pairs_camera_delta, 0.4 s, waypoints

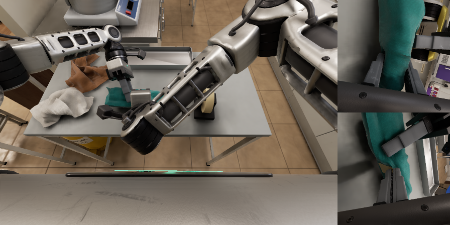R -85 -37 453, -17 -36 92, 0 -93 -37, 1. L -130 -49 484, 30 95 10, 0 11 -99, 33. Base. Head 0 62. Camera 1251, 0 -47 -88

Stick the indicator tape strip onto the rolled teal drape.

R: position x=+0 y=-1 z=+2 rotation rx=-0.1 ry=+0.0 rz=+0.0 grip=+1 | L: position x=+0 y=+0 z=-1 rotation rx=+0.0 ry=+0.1 rz=+0.0 grip=-2 | base forward=+0 left=+0 turn_left=+0.0 | head pan=+0.1 tilt=-0.1
